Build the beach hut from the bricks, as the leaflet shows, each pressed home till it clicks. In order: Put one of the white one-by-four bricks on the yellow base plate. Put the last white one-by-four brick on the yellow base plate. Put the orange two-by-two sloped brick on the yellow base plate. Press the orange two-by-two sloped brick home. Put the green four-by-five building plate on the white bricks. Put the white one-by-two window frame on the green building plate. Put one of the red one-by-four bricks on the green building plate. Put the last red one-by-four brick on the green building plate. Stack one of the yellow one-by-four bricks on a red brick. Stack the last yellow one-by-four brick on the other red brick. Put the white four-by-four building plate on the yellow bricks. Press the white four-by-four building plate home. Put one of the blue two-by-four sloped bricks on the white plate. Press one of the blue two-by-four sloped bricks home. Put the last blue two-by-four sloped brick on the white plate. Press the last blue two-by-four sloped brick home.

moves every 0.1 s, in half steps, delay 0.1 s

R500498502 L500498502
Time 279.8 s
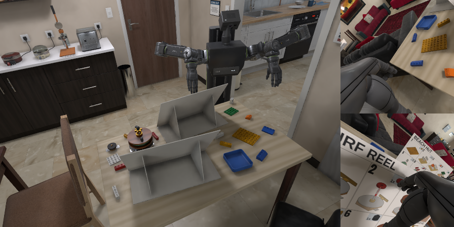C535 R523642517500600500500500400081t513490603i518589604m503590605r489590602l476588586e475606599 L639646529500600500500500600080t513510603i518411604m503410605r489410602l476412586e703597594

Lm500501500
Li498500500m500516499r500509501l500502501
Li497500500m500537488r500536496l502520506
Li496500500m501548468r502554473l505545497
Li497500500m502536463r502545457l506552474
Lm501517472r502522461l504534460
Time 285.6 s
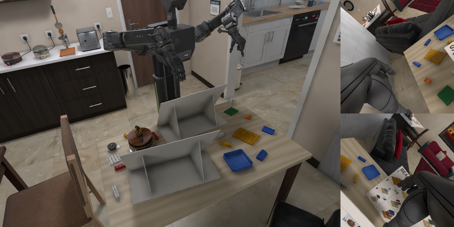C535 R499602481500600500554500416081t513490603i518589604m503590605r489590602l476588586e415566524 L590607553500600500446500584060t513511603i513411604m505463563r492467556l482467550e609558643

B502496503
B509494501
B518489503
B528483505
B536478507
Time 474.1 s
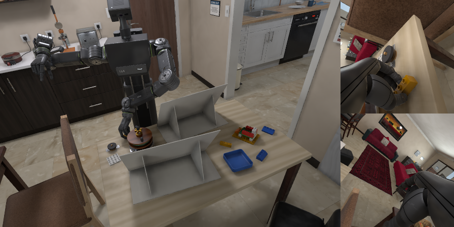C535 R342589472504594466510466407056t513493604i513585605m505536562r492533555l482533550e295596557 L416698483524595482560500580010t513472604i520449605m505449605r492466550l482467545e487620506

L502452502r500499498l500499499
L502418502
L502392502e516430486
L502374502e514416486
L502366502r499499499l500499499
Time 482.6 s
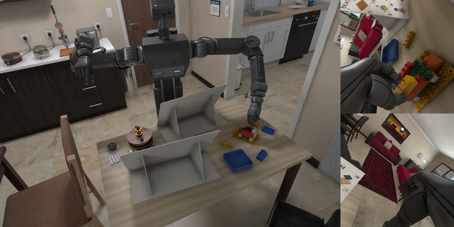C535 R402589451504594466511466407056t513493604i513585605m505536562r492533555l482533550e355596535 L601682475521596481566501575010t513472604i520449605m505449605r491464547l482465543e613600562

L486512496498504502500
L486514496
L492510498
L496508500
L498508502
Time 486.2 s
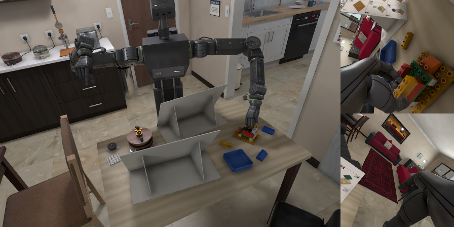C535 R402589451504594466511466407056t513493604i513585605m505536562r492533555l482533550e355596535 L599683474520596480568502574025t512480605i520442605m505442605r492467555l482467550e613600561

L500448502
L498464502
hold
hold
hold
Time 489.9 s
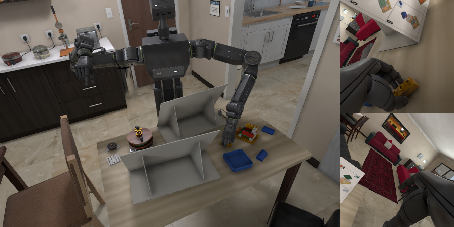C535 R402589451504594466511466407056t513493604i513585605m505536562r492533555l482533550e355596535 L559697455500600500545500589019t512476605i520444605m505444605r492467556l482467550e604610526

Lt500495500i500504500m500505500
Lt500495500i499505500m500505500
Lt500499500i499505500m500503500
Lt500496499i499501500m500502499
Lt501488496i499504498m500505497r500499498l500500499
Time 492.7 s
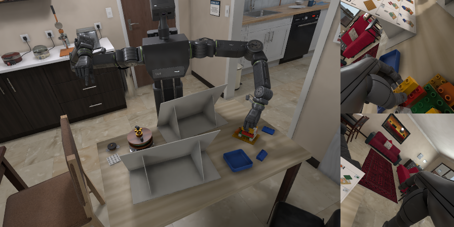C535 R402589451504594466511466407056t513493604i513585605m505536562r492533555l482533550e355596535 L590681464499600500568501574010t513471604i520448605m505449605r491465547l482465543e611601544

L498498502
L500500502
L504504506
L508510510498500500500
L506512508
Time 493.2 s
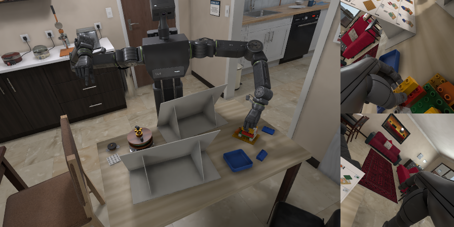C535 R402589451504594466511466407056t513493604i513585605m505536562r492533555l482533550e355596535 L590682464499600500568501573010t513471604i520448605m505449605r491465547l482465543e611602544

L504510506
L500508504t501482493r500499500
L500508502
L500512502
L500514502
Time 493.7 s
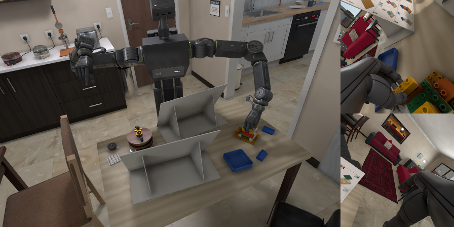C535 R402589451504594466511466407056t513493604i513585605m505536562r492533555l482533550e355596535 L591684465499600499568501574010t513471604i520448605m505449605r491464547l482465543e611602544

L500518502
L500522502
hold
hold
L502504502
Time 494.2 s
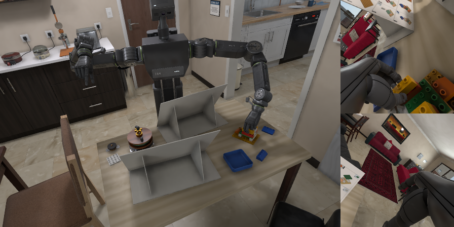C535 R402589451504594466511466407056t513493604i513585605m505536562r492533555l482533550e355596535 L591685465499600498568502574010t512472604i520449605m505449605r491464547l482465543e611603543

L502498502
hold
hold
L500498502
hold
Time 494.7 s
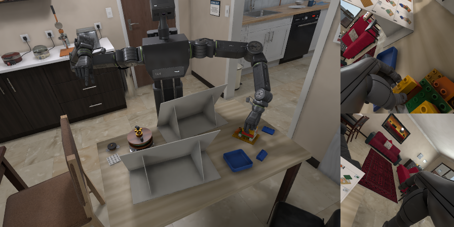C535 R402589451504594466511466407056t513493604i513585605m505536562r492533555l482533550e355596535 L591685465499600499568501573010t512472604i520448605m505449605r491464547l482465543e611603544

hold
L498500502t502478491i499510497m500510495
Lt503472486i498513495m500513493
L498506502t503471486m499514493
L498510500t503471486m499514493
L500516500i498514495
L500520500
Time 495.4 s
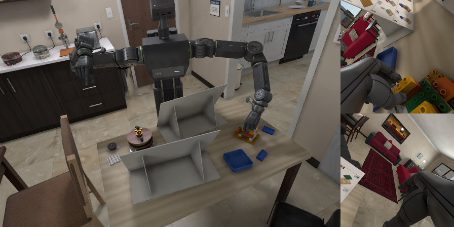C535 R402589451504594466511466407056t513493604i513585605m505536562r492533555l482533550e355596535 L591686465499600499568501574009t512471604i520449605m505449605r491464547l482465543e611603544

hold
L500512502
L500506502
L500502502
L500500502
hold
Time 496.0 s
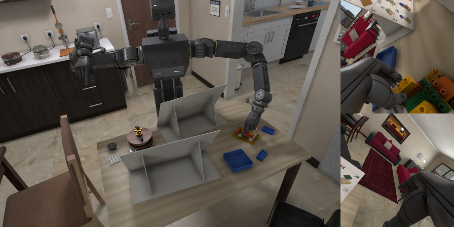C535 R402589451504594466511466407056t513493604i513585605m505536562r492533555l482533550e355596535 L591686465499600499568502574009t512472604i521449605m506449604r491464547l482465543e611603543

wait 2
Lt501484494i498506498m499507497
Lt501500500i500501500m500501500
Lt500501500i500499500m500499500
Lt500501500i501498500m500499500
Lt500501500i500498500m500498500
Lt500502500i500497500m500497500
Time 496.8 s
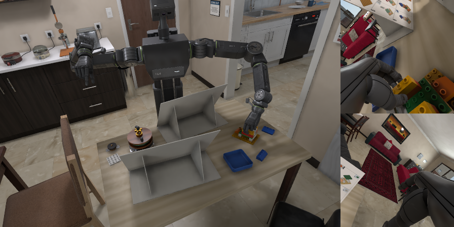C535 R402589451504594466511466407056t513493604i513585605m505536562r492533555l482533550e355596535 L591687465499600499568501574014t512474605i522447605m505447605r491464547l482465543e611603543

Lt500507500i499494500m500493500r500500502l500501503
L500498502t500506500i499495500r500501503
Li499497500m500497500r500502506l501502505
Ll500500503
Lr500500503
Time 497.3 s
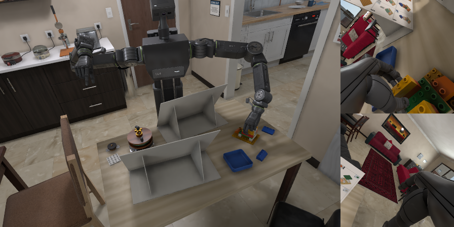C535 R402589451504594466511466407056t513493604i513585605m505536562r492533555l482533550e355596535 L591687465499600499568501573026t512480605i520441605m505441605r491466551l482467547e611603543

L500498502r500500502l500500501
Lr500500502
L500496502
L500484502l500500501
L500464502r500500501
L500448502
L498442502l501500501
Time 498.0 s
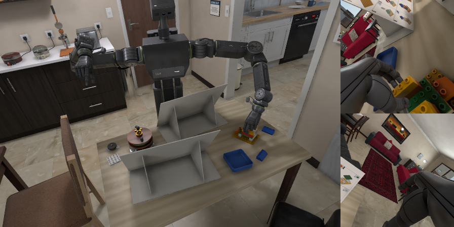C535 R402589451504594466511466407056t513493604i513585605m505536562r492533555l482533550e355596535 L591684465499600499568501574026t512480605i520441605m505442605r491466555l481467549e611603544

L500454502
hold
L500488500l500501500
hold
hold
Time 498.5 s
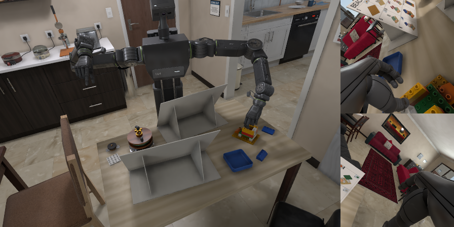C535 R402589451504594466511466407056t513493604i513585605m505536562r492533555l482533550e355596535 L591676465500600499568501574026t512480605i520441605m505442605r491466556l482467550e612601548

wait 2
Rt500499500i500501500
Rt500498499i500502499
Rt500497499i500503499
Ri500503499
hold
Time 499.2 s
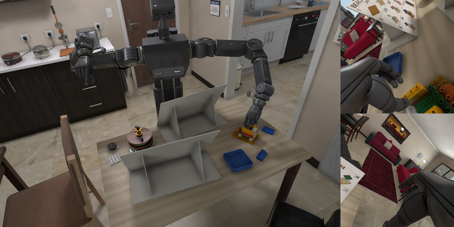C535 R402589451504594466511466407059t513491604i513588604m505536562r492533555l482533550e355596535 L591676465499600499568501573026t512480605i520441605m505442605r491466556l482468550e612601548

hold
hold
hold
R500520500502498500500t500508500i500495501 L498480504498494500500
R500546496504494502500t500512497i500490499 L496456506494488502500
R500580492508490502500t500515490i500489495 L494420510492478504500
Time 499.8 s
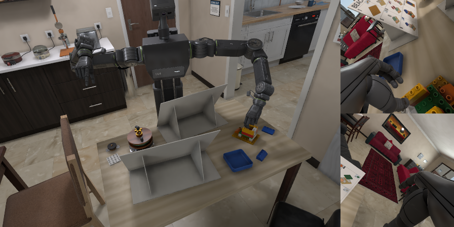C535 R402591451504594467512467406055t513494604i513586605m505536562r492533555l482533550e355596535 L591675465499600498567502575026t512480605i520441605m505442605r491466556l482468550e612600548

R498602490510486502500t500513487i500488488 L494396512490472506500
R498620488512484502500t500511490i500489488 L492380514488466508500
R498628486512484502500t501511495i501489492 L492374516488464508500
R498632484512484504500t501510498i501490497 L490370516488462508500
R500632484512484504500t501505499i502490499 L492368516488462506500
